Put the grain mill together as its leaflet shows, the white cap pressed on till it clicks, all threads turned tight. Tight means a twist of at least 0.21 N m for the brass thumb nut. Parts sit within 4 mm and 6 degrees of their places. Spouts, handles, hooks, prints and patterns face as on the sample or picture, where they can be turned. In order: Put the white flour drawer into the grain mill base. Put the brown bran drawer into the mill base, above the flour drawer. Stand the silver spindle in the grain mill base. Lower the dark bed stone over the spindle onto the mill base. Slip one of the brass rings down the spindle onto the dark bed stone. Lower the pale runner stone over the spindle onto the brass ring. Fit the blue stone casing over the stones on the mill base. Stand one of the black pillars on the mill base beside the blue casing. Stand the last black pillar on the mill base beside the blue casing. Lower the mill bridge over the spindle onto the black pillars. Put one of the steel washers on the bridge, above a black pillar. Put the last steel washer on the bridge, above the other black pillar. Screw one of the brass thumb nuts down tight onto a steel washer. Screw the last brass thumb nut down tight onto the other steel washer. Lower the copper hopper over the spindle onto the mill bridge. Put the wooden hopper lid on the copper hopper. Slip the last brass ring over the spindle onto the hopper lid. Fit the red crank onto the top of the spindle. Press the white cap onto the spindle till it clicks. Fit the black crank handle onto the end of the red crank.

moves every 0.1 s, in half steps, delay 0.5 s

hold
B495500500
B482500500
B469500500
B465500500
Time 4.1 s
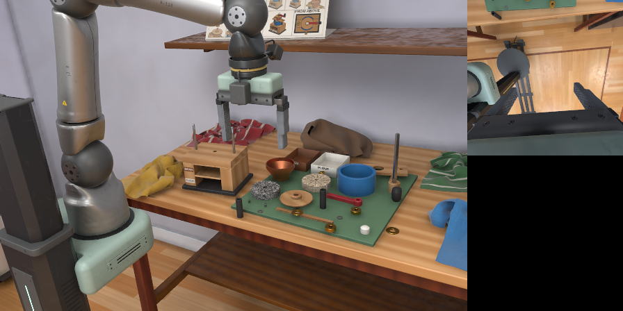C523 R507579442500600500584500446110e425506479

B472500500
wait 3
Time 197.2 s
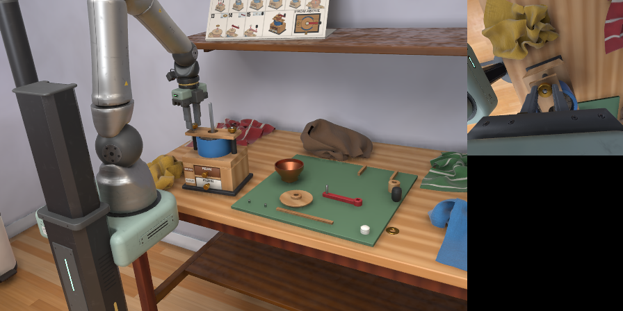C523 R464616582500600501573500568027e432504515

R502500501500606500500
R503500503500606500500
R503500503500606500500
R503500503500606500500
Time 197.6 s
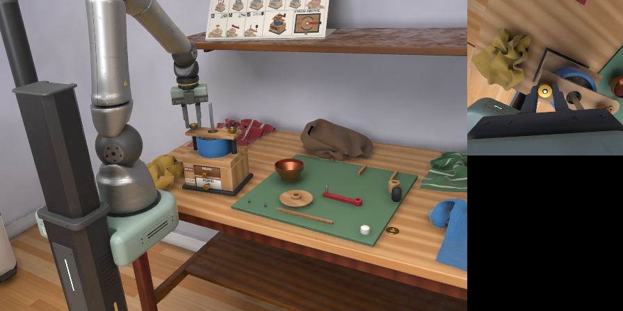C523 R464616581500600501600500495027e431504516

R504500501500606500500
R504500501500606500500
R503500500500606500500
R503500500500606500500
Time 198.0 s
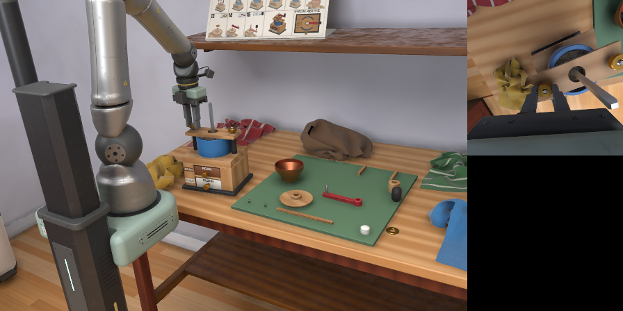C523 R463616582500600500566500424027e431504516

R503500500498606499500
R503500500498606499500
R503500500500604500500
R503500500500606500500
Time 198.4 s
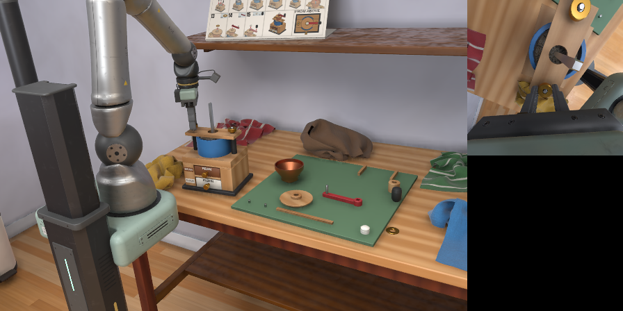C523 R463616582500600500491500400027e431504516

R503500500500600500510
R501500498500562500508
hold
R500500500
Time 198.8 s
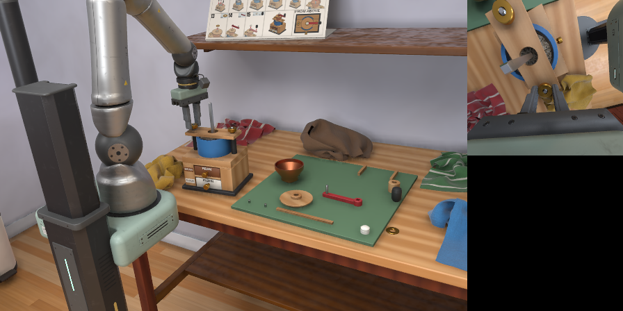C523 R463616582500600500422500438027e431504516

R500500500498492499500
R500500500498456499500
R500500500500416500500
R500500500500398500500e508500496
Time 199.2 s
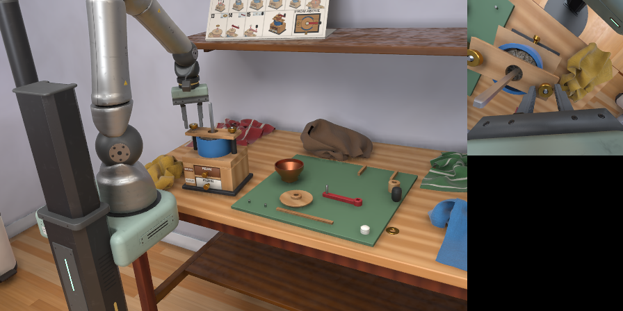C523 R464616582500600500400500490035e431504516

R500500500500394500500
R503500500500388500500
R500500500499392502500
R500500500499396502500
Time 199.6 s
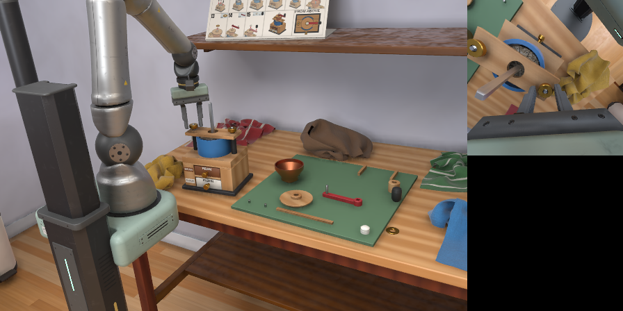C523 R464616582500600499405500468035e431504516

R500500500500394500500
R500500500500394500500
R500500500500394500500
R500500500500394500500
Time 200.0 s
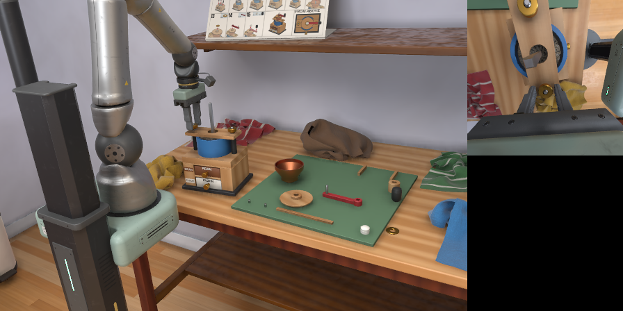C523 R464616582501600500458500409035e432504516

R497500500500394500500
R500500500500394500500
R500500500500394500500
R500500500500394500500
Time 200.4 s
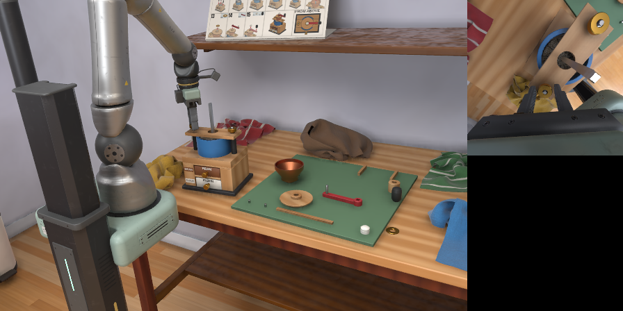C523 R464616582501600500536500407035e432504516

R500500500500394500500
R501500498500394500500
R500500500500394500500e508500496
R500500500500396500500
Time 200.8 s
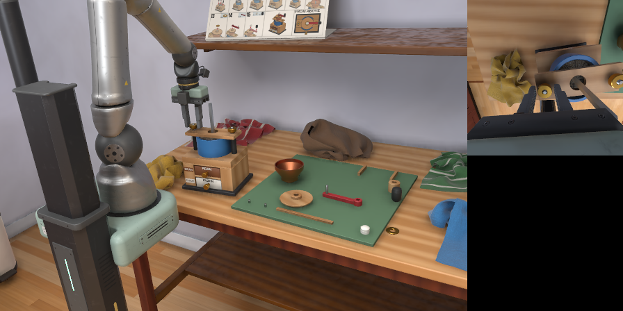C523 R464616582500600500592500461035e432504516

R502500501500396500500
R499500502500394500500
R500500500500394500500e511500493
R501498498500394500500
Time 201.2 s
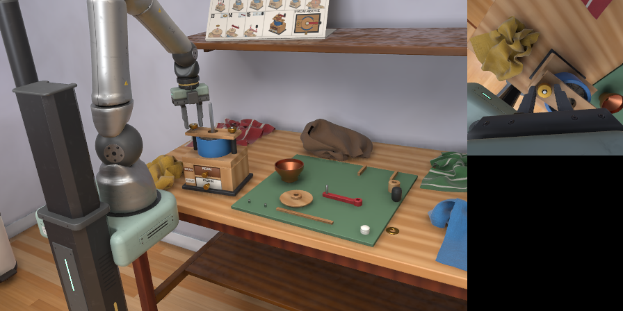C523 R464616582500600500592500540035e432504516

R500500500500394500500e523502488
R497500500500394500500e538504482
R501500498500402500500
R500500500500440500500
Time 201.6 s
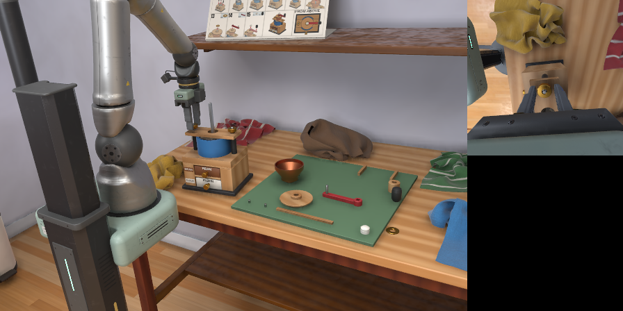C523 R464616582500600500535500594035e434504515

R500500500500480500500
hold
R500500500500502500465
hold
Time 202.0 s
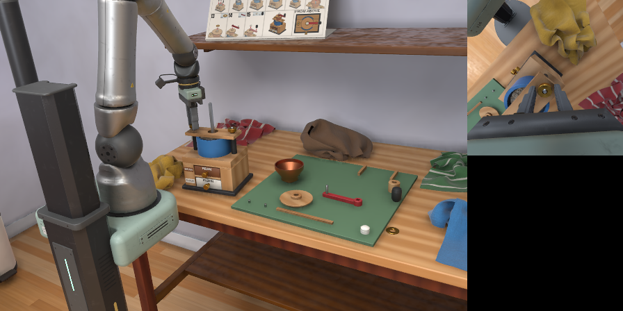C523 R464616582500600500457500590035e439504512

hold
R500500500500500500500
hold
hold
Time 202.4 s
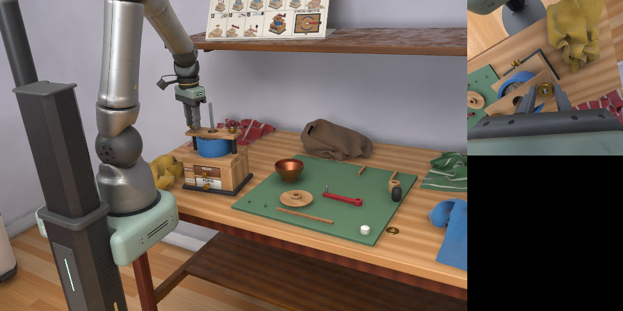C523 R464616582500600500442500581030e444505510

R500500500500544500500
R500500500500590500500
R500500500500606500500
R502500501500606500500
R502500501500604500500
R502500501500604500500
R502500501500606500500
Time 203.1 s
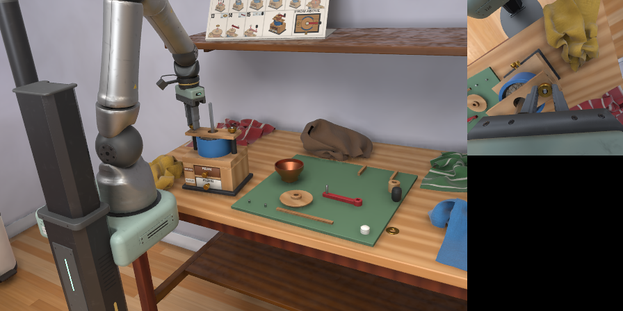C523 R464616582499600500453500588026e442505511

R502500501500606500500
R502500501500606500500
R502500501500606500500
R502500501500606500500
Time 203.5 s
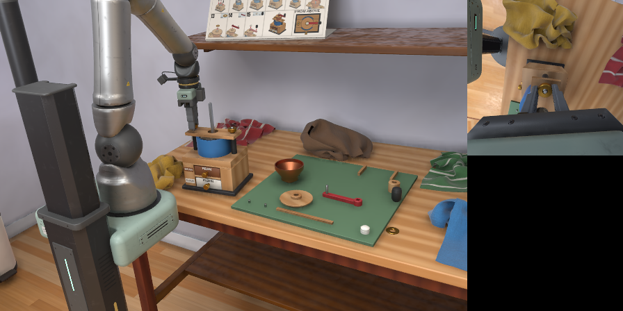C523 R464616582499600500531500595026e434504515

R502500501500606500500
R502500501500604500500
R502500501500606500500
R502500501500606500500
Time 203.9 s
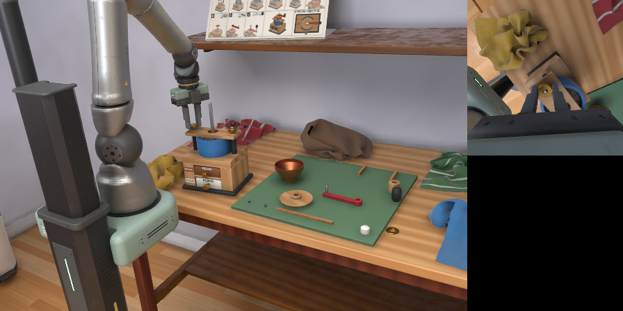C523 R464616582500600501590500543026e432504515

R502500501500604500500
R502500501500606500500
R502500501500606500500
R503500500500606500500
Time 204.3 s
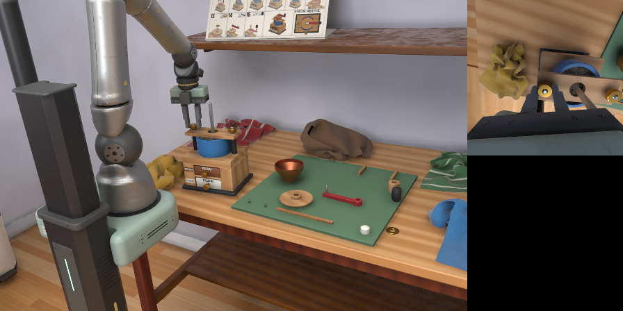C523 R464616582500600501594500465026e431504516

R503500500500606500500
R503500500500606500500
R503500500500604500500
R503500500500606500500
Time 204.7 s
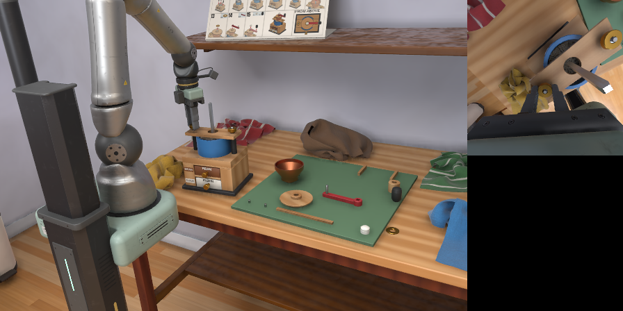C523 R463616582501600500540500408026e431504516

R503500500500606500500
R503500500500606500500
R503500500500598500510
R503500500500560500509
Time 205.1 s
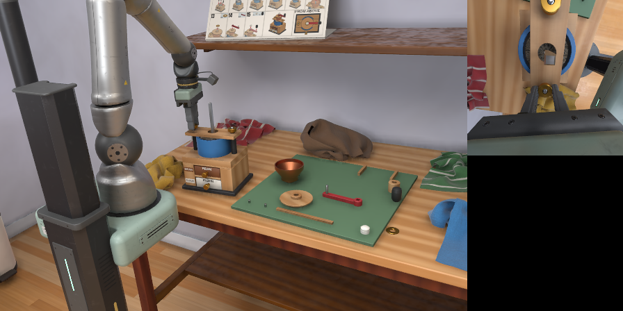C523 R463616582501600500461500408026e431504516

R500500500500520500500
R498500499500504500500
R500500500500492500500
R500500500500454500500
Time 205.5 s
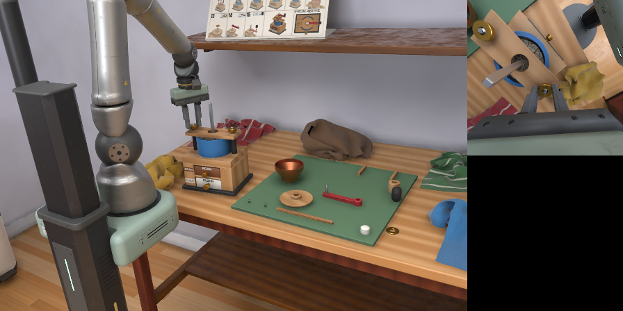C523 R464616582500600499407500464026e431504517

R500500500500416500500
R500500500500398500500
R500500500500394500500e508500496
R500500500500394500500
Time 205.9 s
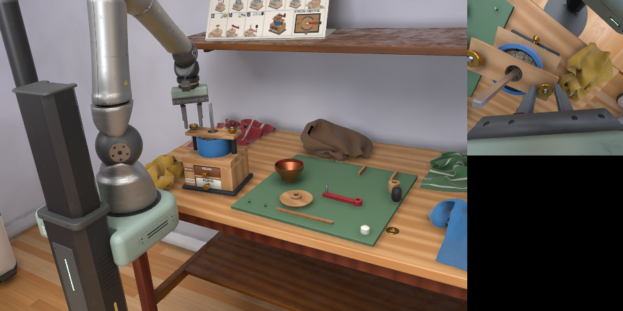C523 R464616582500600499400500491035e431504517

R501500498500392500500
R499502502500392500500
R499500502500394500500
R500500500499394502500
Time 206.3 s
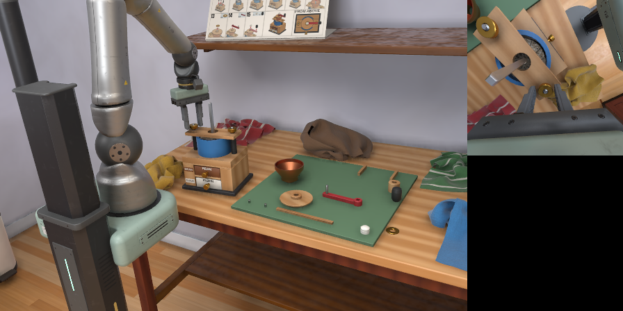C523 R464616582500600499419500441035e431504517

R500500500500394500500
R500500500500394500500
R500500500500394500500
R503500500500396500500
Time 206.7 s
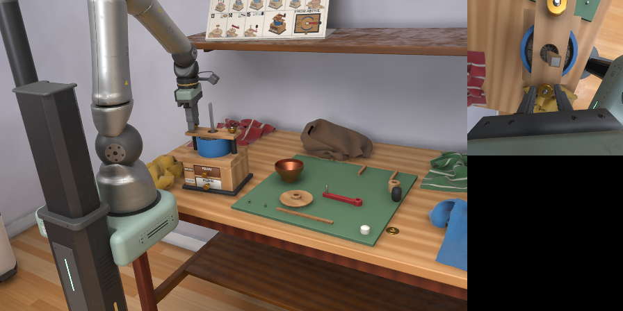C523 R464616582501600500486500401035e432504516

R501500498500396500500
R498500499500394500500
R500500500500394500500
R500500500500394500500e508502496
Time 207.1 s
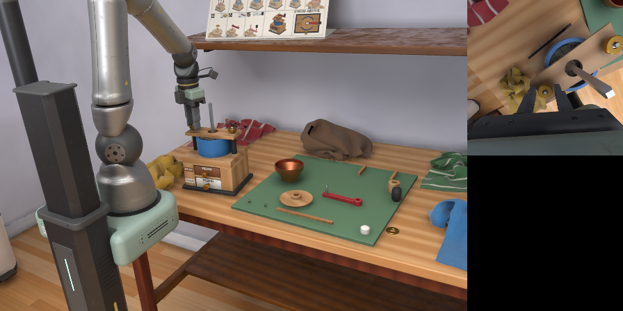C523 R464616582501600500562500422035e432504516

R500500500500394500500
R500500500500394500500
R499500502500394500500
R500500500500396500500
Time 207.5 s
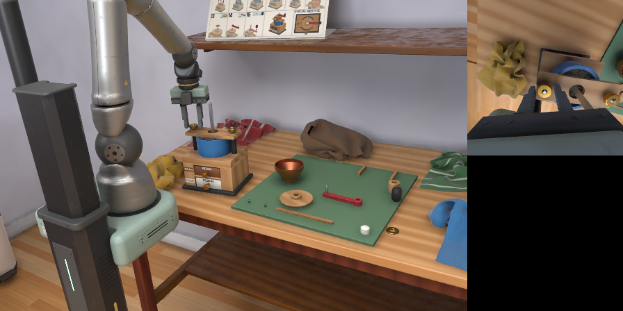C523 R464616582500600501600500490035e432504516

R500500500500396500500e511500493
R500500500501394498500e519502490
R500500500500394500500
R500500500500394500500
